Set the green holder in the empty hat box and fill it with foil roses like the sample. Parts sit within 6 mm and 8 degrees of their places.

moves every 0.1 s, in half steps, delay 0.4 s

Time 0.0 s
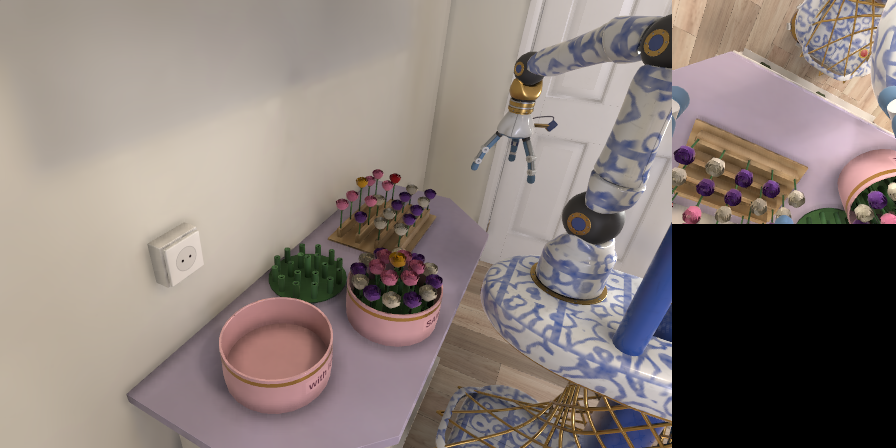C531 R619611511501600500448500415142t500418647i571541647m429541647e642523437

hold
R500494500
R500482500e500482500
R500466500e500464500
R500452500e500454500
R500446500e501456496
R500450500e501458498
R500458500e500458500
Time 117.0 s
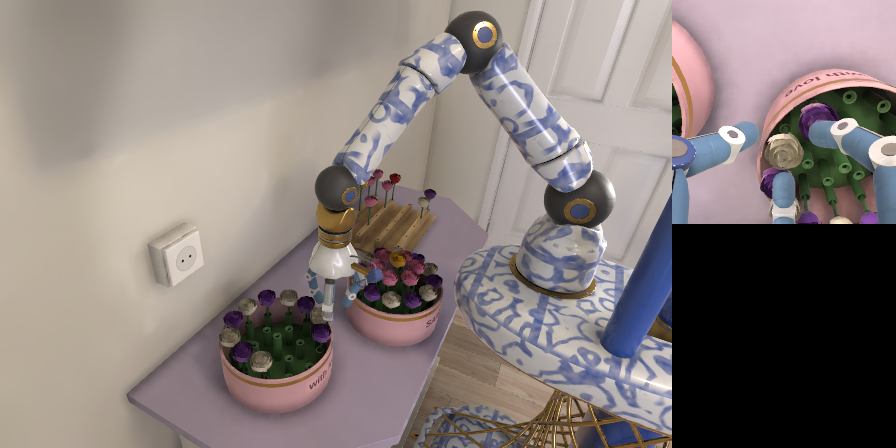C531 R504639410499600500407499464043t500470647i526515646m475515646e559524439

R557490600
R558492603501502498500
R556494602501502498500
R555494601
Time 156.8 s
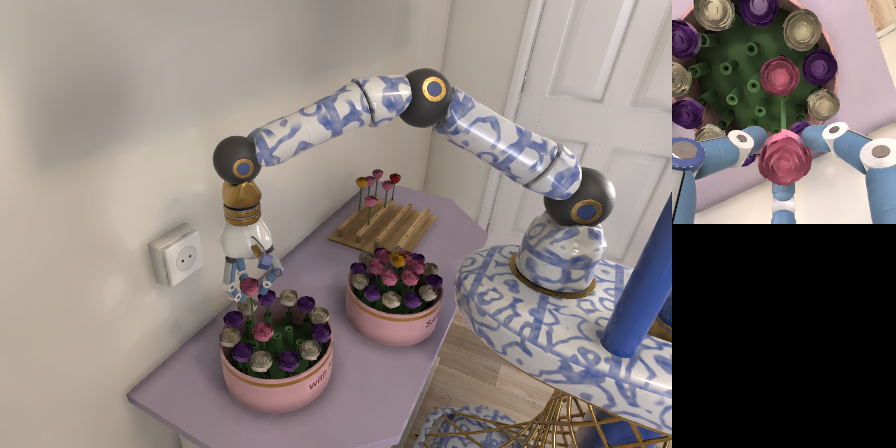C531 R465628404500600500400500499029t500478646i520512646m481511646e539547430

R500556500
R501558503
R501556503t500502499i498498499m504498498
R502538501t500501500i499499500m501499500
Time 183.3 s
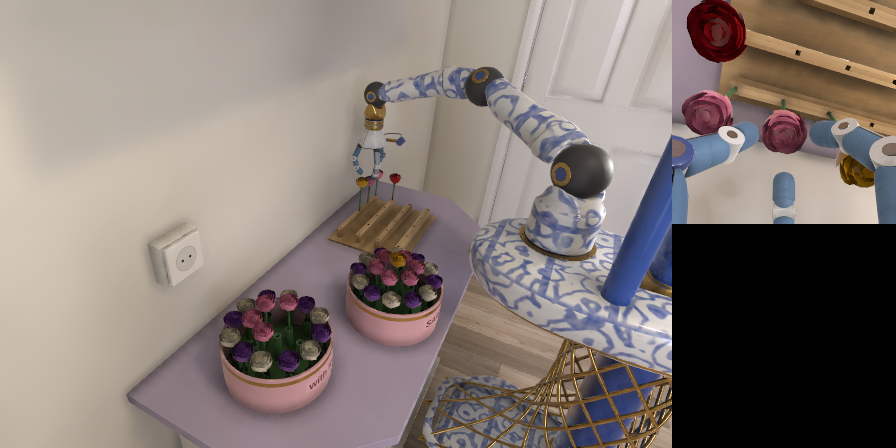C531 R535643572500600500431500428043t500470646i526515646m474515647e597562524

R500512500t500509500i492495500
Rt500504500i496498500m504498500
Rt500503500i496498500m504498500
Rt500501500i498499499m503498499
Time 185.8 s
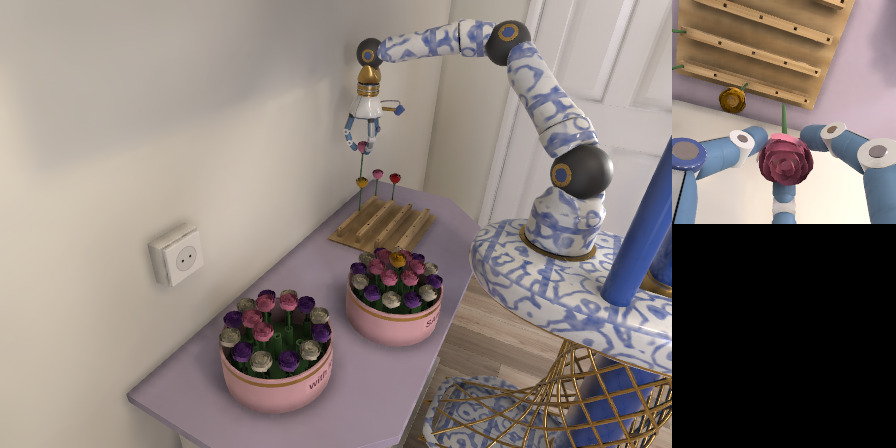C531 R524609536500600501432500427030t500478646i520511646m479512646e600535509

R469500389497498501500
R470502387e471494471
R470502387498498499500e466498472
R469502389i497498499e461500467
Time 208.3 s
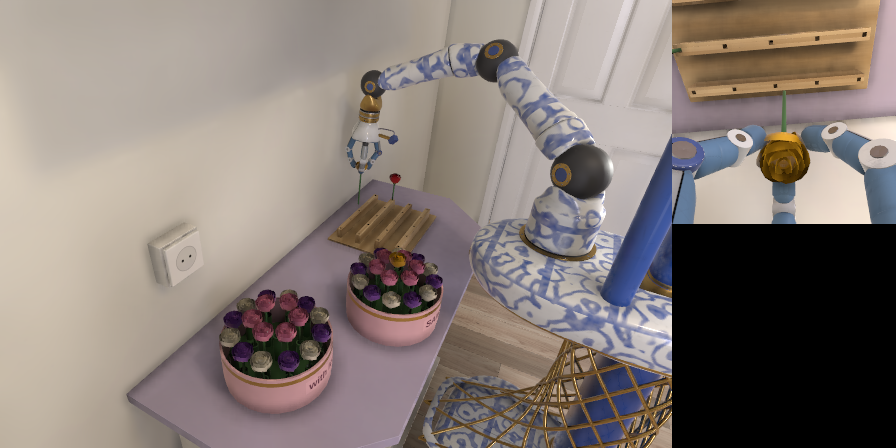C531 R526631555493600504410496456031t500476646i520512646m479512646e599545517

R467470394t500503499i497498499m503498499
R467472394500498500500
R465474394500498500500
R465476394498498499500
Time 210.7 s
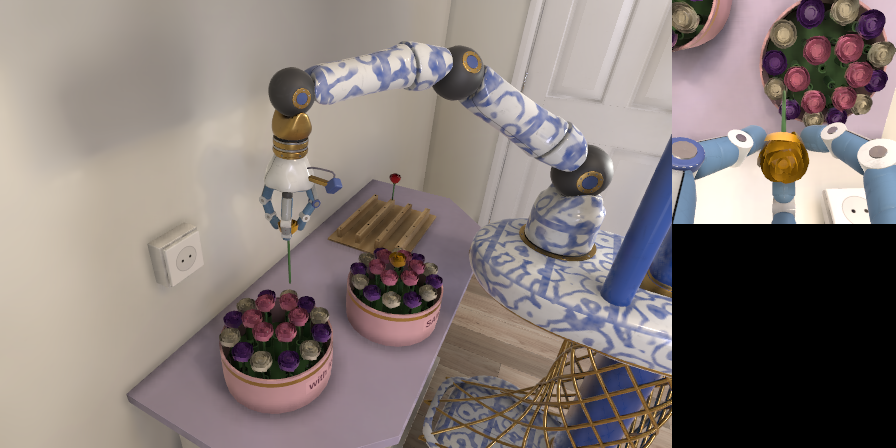C531 R480606419495600503414497449030t500477646i519511646m479512646e558541454

R499530497t500503499i496498499
Ri497498499m503498499
hold
hold
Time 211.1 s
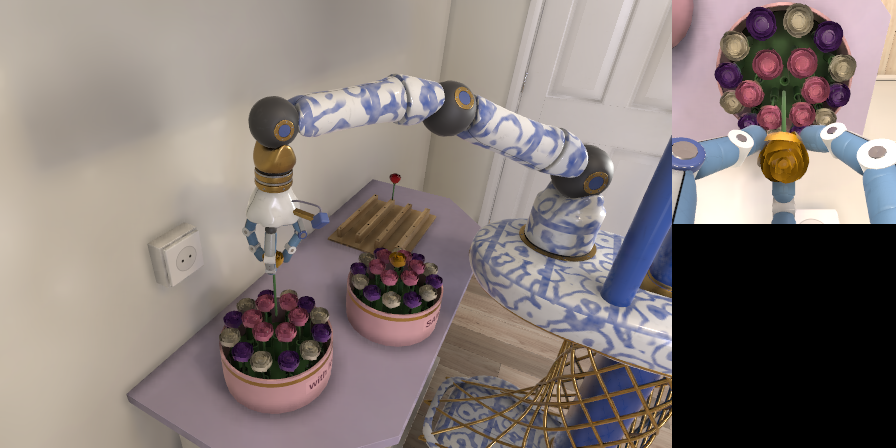C531 R475613405494600503414497449030t500477646i519511647m479512646e552553438

hold
hold
R502520501
R504540501
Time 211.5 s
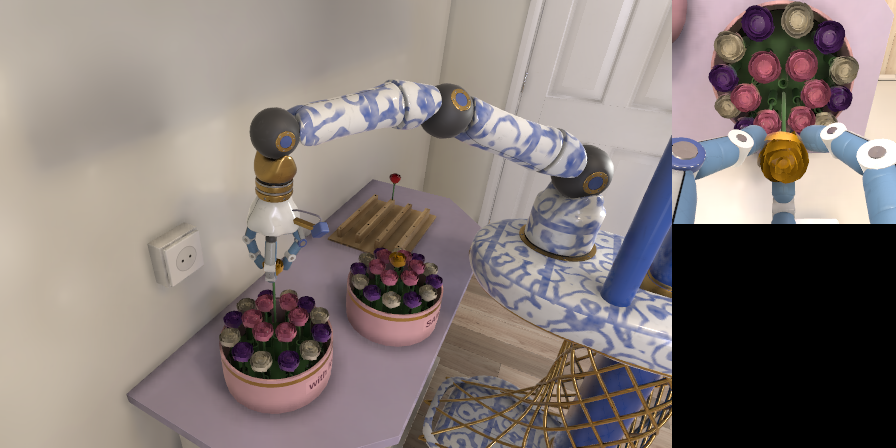C531 R475616405494600503414496448030t500477646i519511647m479512646e551555439

R504552501
R502554501
R500558500
R498562499
R498562499
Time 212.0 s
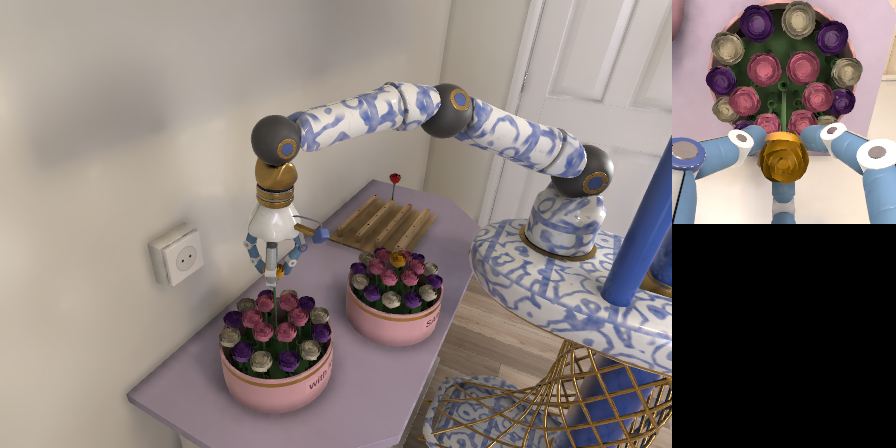C531 R475620405494600503414496448030t500477646i519511647m479512646e551555441

R500556500t500502499i498498499m502499499
R499538502t500501500i499499500m501500500
R499520502t500499500i501500500m499500500
Rt500499500i501501500m499501500
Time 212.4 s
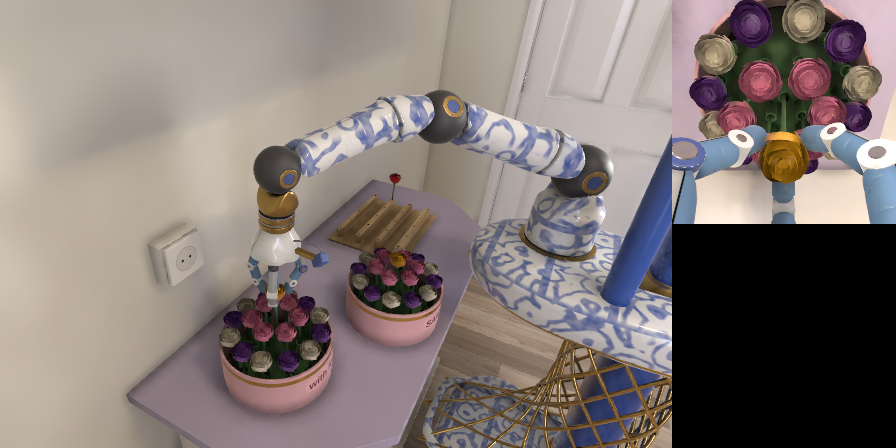C531 R475632405494600503414496449030t500477646i519511647m479512646e549559442

Rt500498500i502501500m498501500
R500500500t500497500i502501500m498501500
Rt500495500i505503500m496502500
Rm497502500
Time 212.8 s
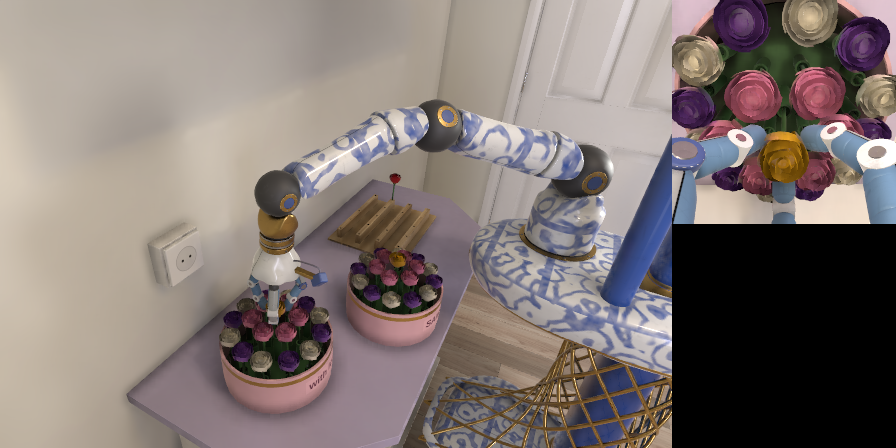C531 R475641405494600503414496448031t500476647i520511647m479512646e548562442

R500494500
R500476500
R500454500
R502430501
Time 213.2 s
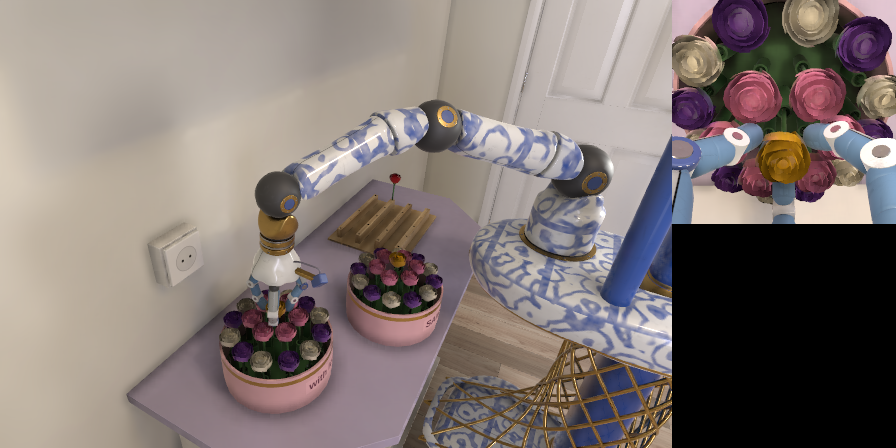C531 R475642405494600503414496448037t500473647i522513647m477513646e548562442

R506420500t500497500i503502500m497502501
R516430502t500491500i508504500m492505501e514462514
R528448505499494497500t500486500i512507500m488507500
R530464505499482497500t500485500i513508500m487508500
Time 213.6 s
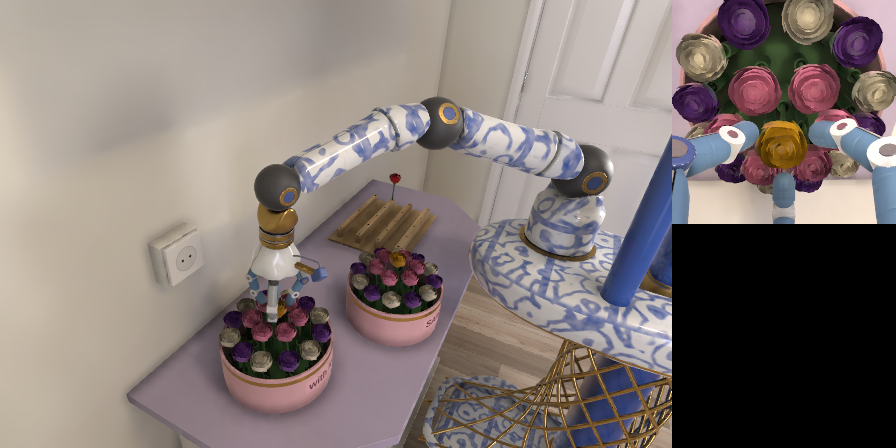C531 R475637405493600503414496448043t500470647i526515647m474515646e549560442

R531474504500472496500
R533480504500468496500m494503500
R535480505500466496500
R541478505500466496500
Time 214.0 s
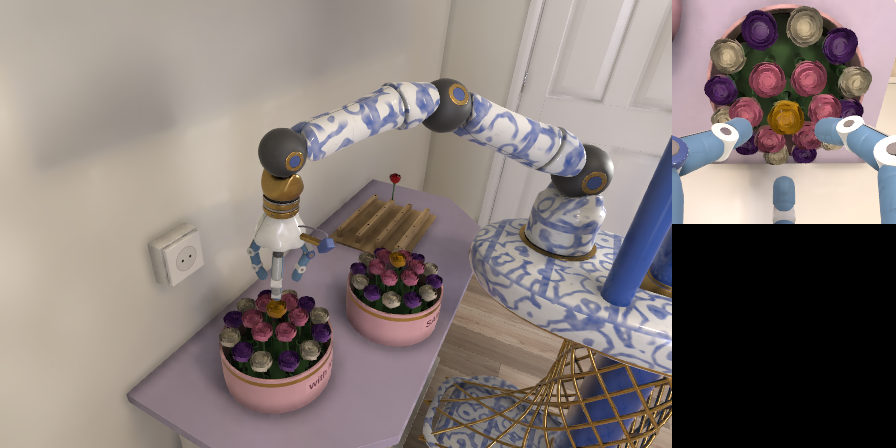C531 R477624405493600503415496448053t500465647i530517647m470517647e552552444

R545476505500466496500
R547476506500466496500
R547476506498468495500
R543478506500470496500
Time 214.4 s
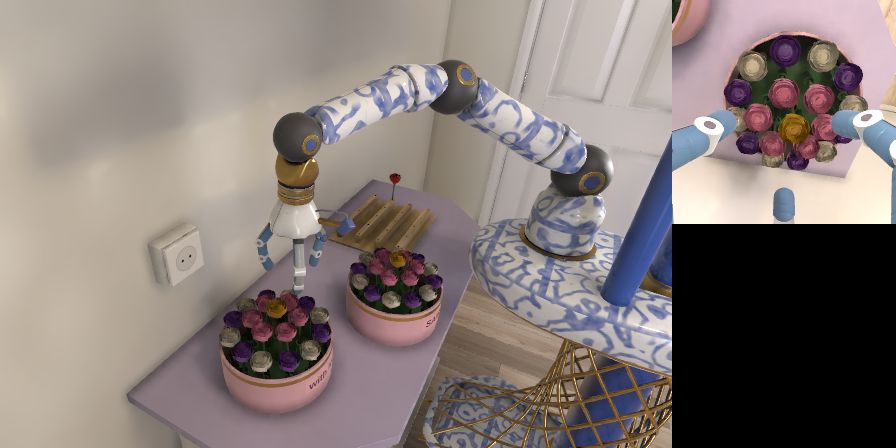C531 R485618406496600501429498430079t500453647i541524647m459524647e555545450

R535480505500474496500
R521488502500484496500
hold
hold
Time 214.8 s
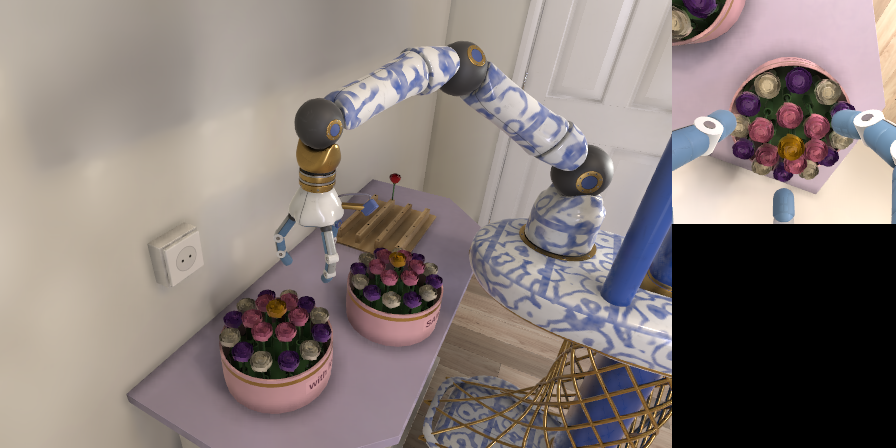C531 R495613407498600500448499414079t500453647i541524647m459524647e560538456

hold
hold
hold
hold
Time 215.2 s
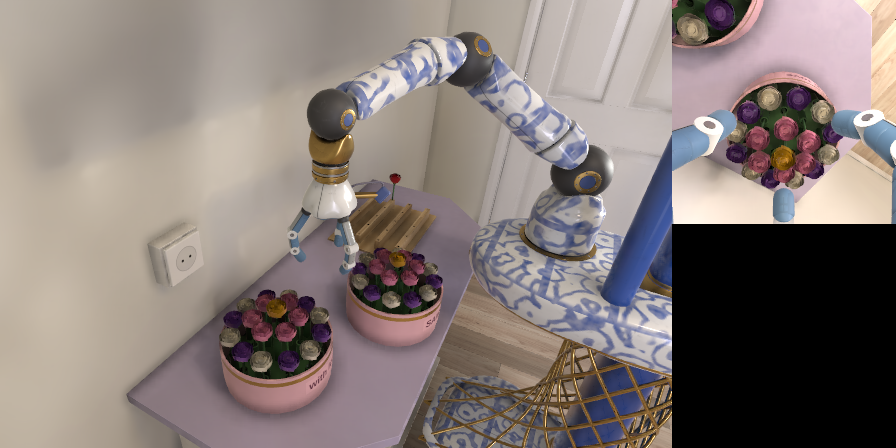C531 R500610407500600500460500408079t500452647i541524647m459524647e562536458

hold
hold
hold
hold
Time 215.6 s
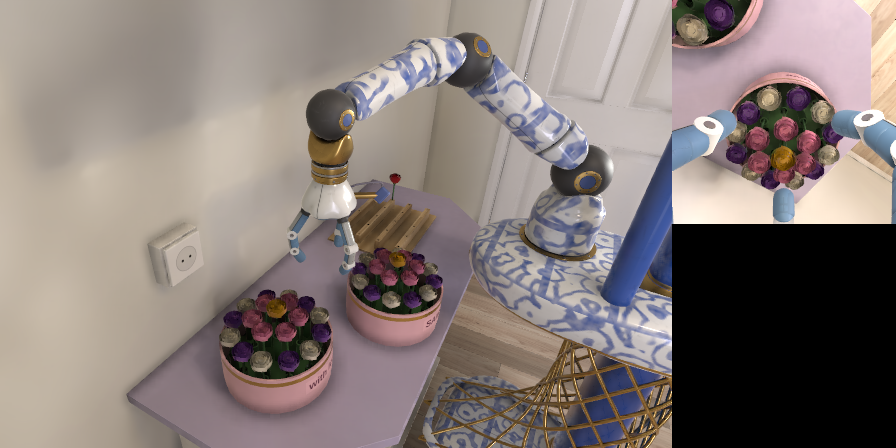C531 R500610407500600500460500409079t500452647i541524647m459524647e562536458

hold
hold
hold
hold
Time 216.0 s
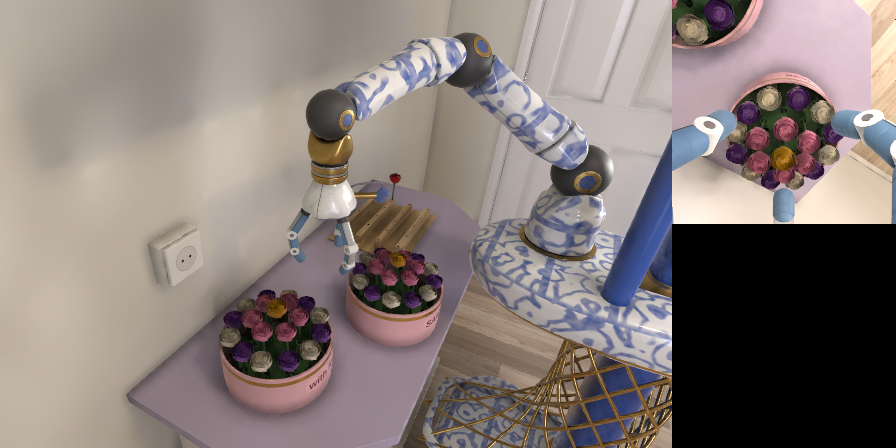C531 R500610407500600500460500409079t500452647i541524647m459524647e562536458

done
